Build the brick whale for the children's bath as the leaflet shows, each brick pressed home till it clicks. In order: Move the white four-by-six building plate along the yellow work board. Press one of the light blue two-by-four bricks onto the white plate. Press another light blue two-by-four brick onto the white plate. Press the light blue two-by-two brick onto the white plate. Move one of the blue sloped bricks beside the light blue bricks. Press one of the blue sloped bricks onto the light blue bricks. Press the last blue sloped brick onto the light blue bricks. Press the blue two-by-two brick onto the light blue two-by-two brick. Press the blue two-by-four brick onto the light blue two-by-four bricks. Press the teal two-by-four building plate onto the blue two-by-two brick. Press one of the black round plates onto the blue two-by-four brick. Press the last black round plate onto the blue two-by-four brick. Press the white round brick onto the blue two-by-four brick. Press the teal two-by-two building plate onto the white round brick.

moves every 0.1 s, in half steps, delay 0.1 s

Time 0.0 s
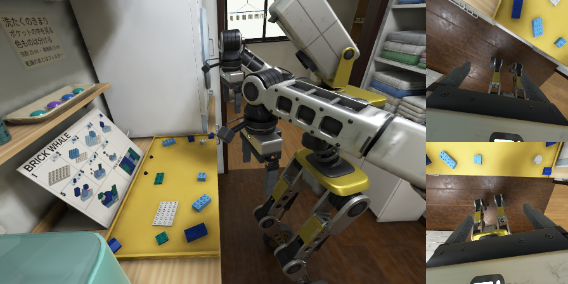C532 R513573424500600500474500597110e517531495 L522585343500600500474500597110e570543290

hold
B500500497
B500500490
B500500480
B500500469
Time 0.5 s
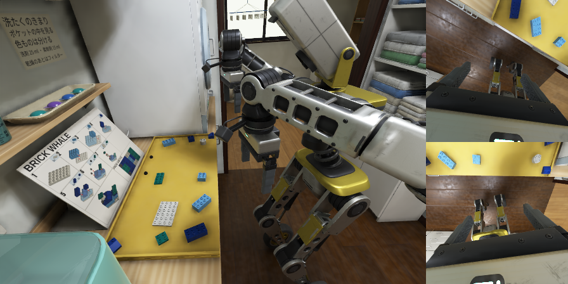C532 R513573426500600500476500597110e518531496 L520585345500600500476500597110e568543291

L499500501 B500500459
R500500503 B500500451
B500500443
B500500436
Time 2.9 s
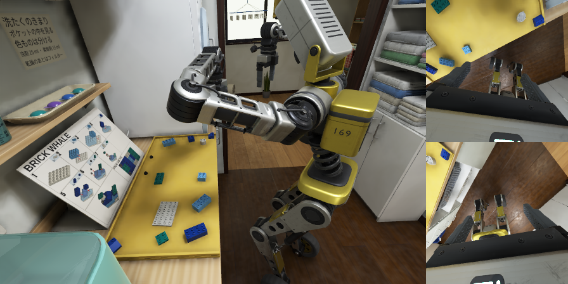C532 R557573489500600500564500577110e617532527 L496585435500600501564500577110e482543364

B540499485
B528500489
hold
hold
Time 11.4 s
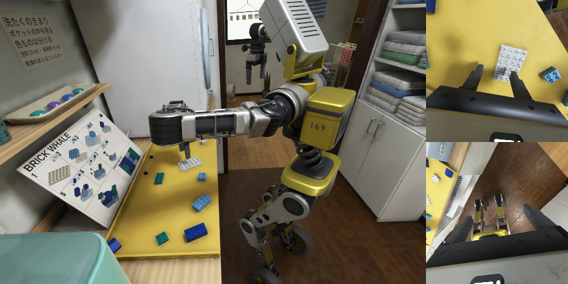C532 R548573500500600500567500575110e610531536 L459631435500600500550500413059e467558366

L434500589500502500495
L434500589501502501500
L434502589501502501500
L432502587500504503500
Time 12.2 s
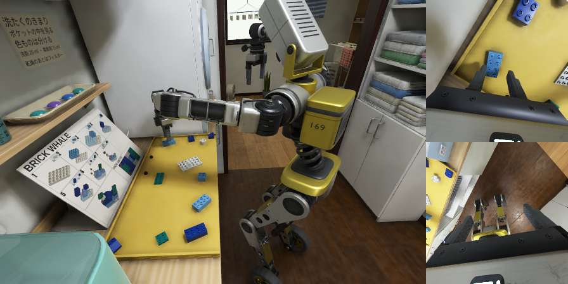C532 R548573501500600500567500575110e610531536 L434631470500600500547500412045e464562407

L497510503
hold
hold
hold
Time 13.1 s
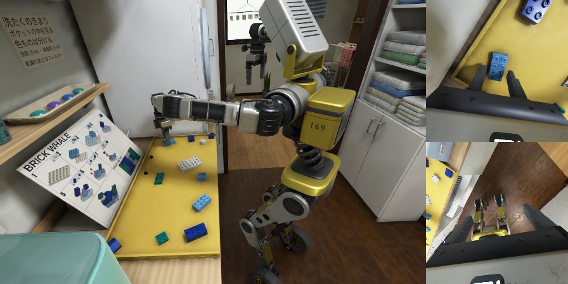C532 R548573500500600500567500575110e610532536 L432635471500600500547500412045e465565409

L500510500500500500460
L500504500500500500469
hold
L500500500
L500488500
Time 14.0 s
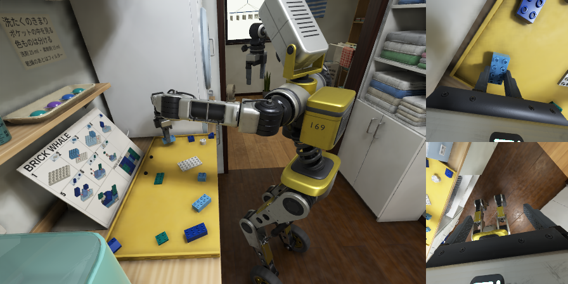C532 R548573501500600500567500575110e610532536 L434632469500600500547500412030e464563406

L571490418500498500500
L582498404501496499500
L586500400
L588500401499498499500
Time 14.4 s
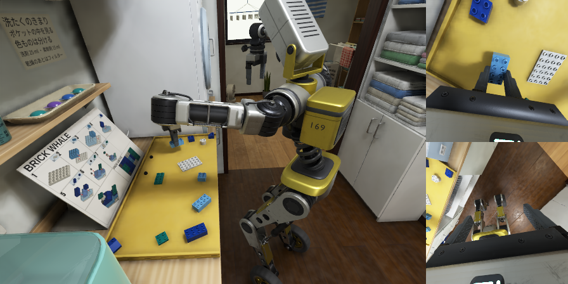C532 R548573500500600500567500575110e610532536 L449629451499600501549501413030e463557385

L585502404499498499500
L565514427499498499500
L540528453499498499500e513508457
L519530477e505506483
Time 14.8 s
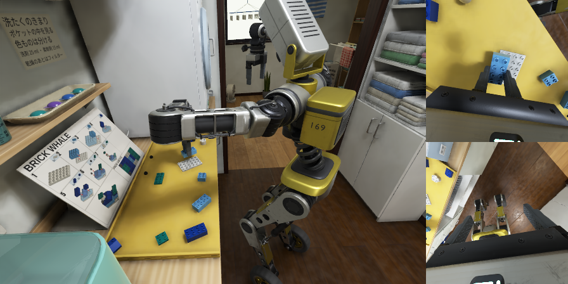C532 R548573500500600500567500575110e610532536 L464631433500600501550501413030e467559364

L507520493
L501512499
L497506500
hold
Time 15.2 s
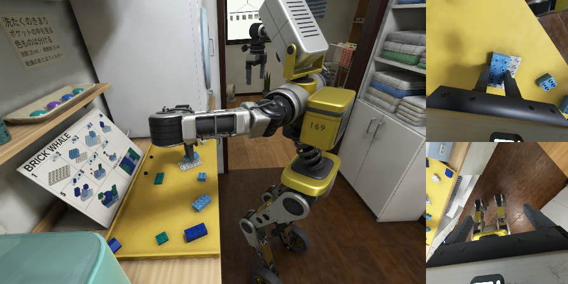C532 R548573500500600500567500575110e610532536 L466635432500600500550500413030e468560362

L500502500
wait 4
L500502500
L500506500
L500508500
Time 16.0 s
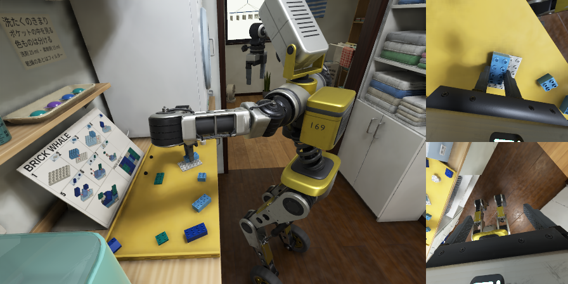C532 R548573500500600500567500575110e610532536 L466635432500600500550500413030e467560362

L500516500
L500526500
L500536500
L500544500
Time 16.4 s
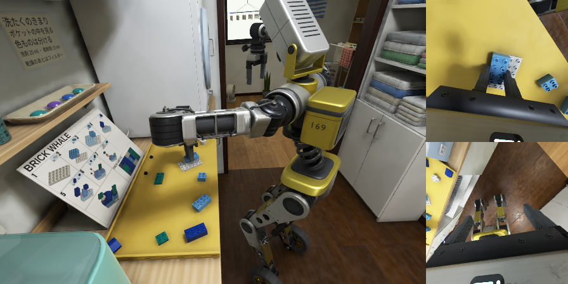C532 R549573500500600500567500575110e610531536 L466636432500600500550500413030e467560363

hold
L499544499
hold
hold
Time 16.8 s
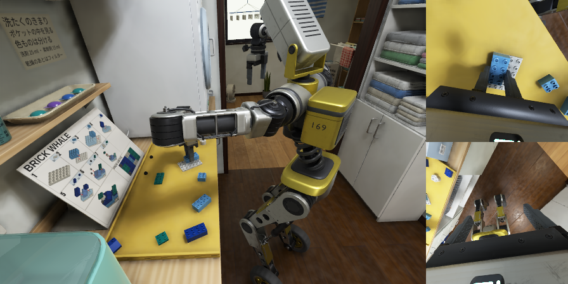C532 R549573500500600500567500575110e610532536 L466636432499600500550501413030e467560363

L499524499
L499508499
L500500500
L497494500
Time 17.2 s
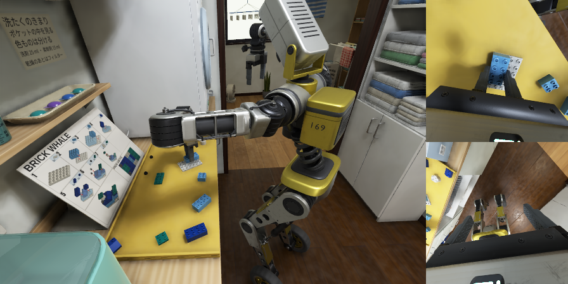C532 R548574501500600500567500575110e610532536 L466636432499600500550500413030e467561362

hold
L497494500
hold
L500500500
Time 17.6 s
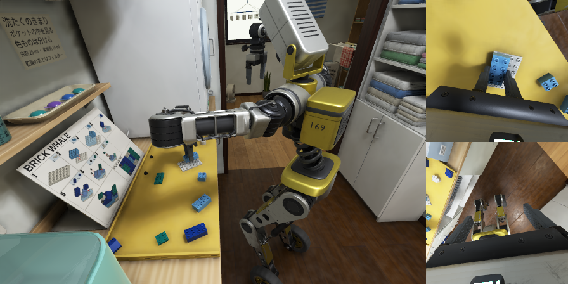C532 R548573500500600500567500575110e610532536 L465635432500600500550500413030e468561362

hold
hold
L500500500
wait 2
L500502500
L500504500
L500508500
L500510500
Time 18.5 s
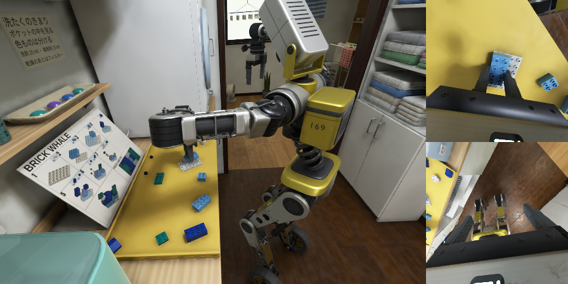C532 R548573500500600500567500575110e610532536 L465635432500600500550500413030e468561362

L500516500
L500522500
L500532500
L500538500
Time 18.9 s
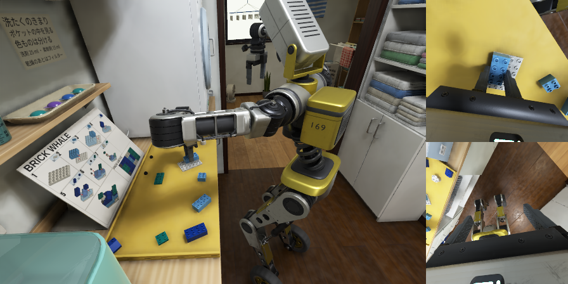C532 R549573500500600500567500575110e610531536 L465636432500600500550501413030e467561362

L500536497
hold
hold
hold
L500520500e499498504
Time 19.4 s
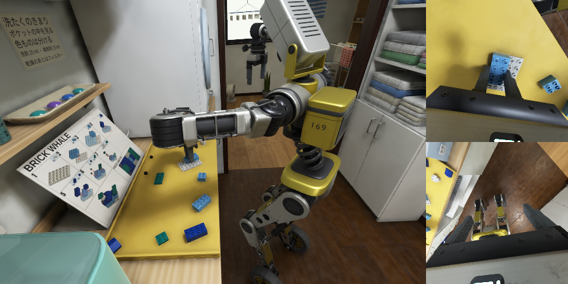C532 R549573500500600500567500575110e610532536 L465637432499600500550501413030e467561363

L500508500e500494503
L500502500
L500500500499500499510
L500500500500500500509
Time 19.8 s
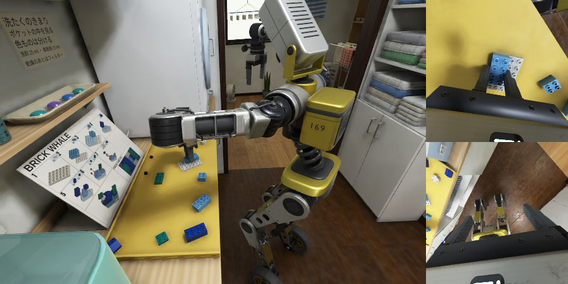C532 R548573500500600500567500575110e610532536 L465637432500600500550500413030e467560363

L500496500
L500476500
L500458497500502500506
L505464483500510500500
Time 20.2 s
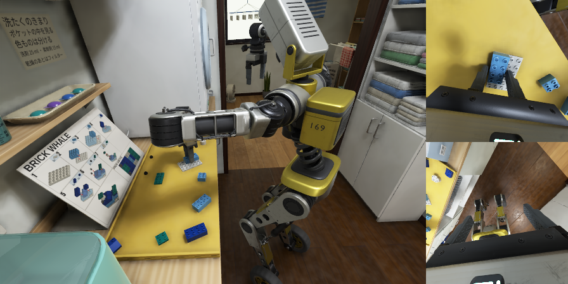C532 R548573500500600500567500575110e610532536 L465635432500600500550500413039e468560362

L512480462500522500517
L520492425500544500500
L529498392499562499513
L533502376499572499500
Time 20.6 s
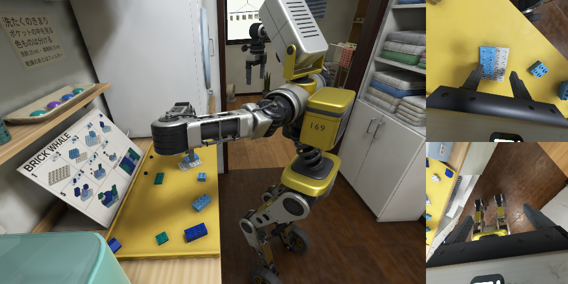C532 R548573501500600500567500575110e610532536 L468630423499600500534501406058e472562352

L533502376500574500506
L533500376500572500500
L533500376497572500500e644582423
L535502375497574500500e653552440
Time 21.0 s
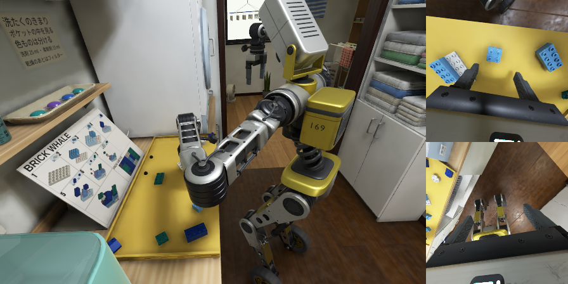C532 R548573500500600500567500575110e610532536 L475629396500600501481501402077e496578327

L533504382499570499500e652514452
L525504408499552499500e615484470
L515506442499534501500
L505510472497516500500
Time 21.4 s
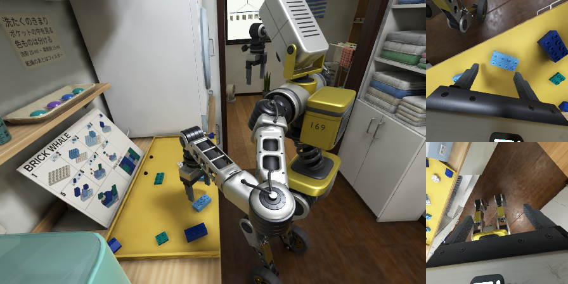C532 R548573500500600500567500575110e610531536 L481630374500600501441501419077e526584317

L501510493
hold
L500502500500500500500
hold
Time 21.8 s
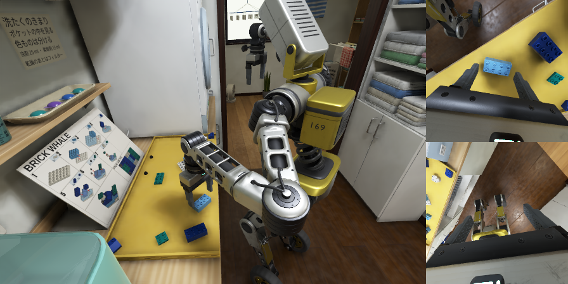C532 R548573500500600500567500575110e610531536 L482632369500600500433500426077e530583316

hold
L500520500
L501536499
L501534499
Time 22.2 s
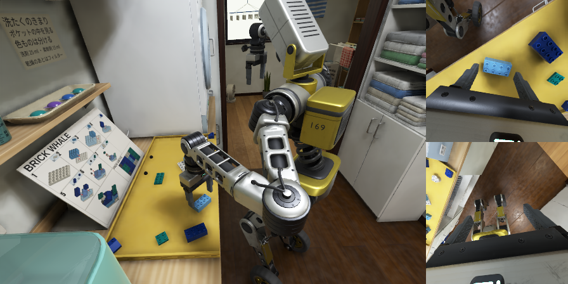C532 R548573500500600500567500575110e610531536 L482633369500600500433500426077e530582316

L500524500
hold
hold
L500500500
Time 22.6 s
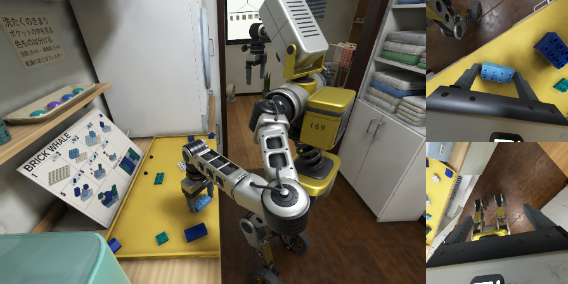C532 R548573500500600500567500575110e610531536 L482639369500600500433500426077e531582316

L500500500500502500460
L500500500500502500460
L500500500500500500460
L500500500500500500490
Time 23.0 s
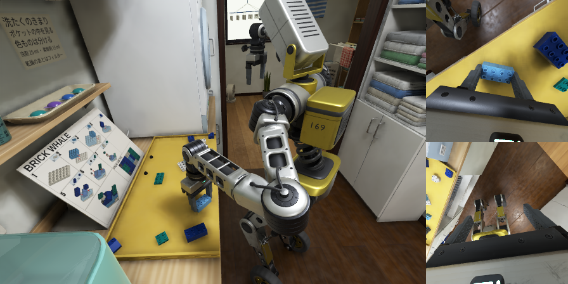C532 R548573500500600500567500575110e610531536 L482639369500600500432500427062e531582316

L500492500500500500490e501508501
L500478500500500500490
L497462509
L495448523500502500500
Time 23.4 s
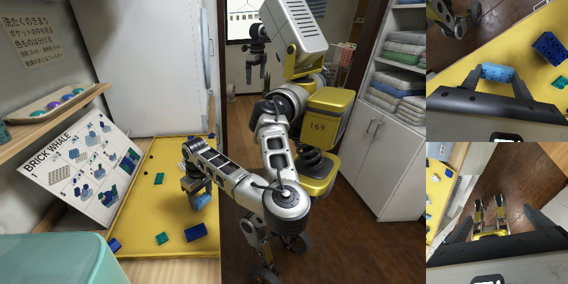C532 R548573500500600500567500575110e610532536 L482635369500600500432500427062e531583316

L490454551500508500500
L483478584500514500500e391486520
L478496606500516500500e362478539
L476500611500518500500
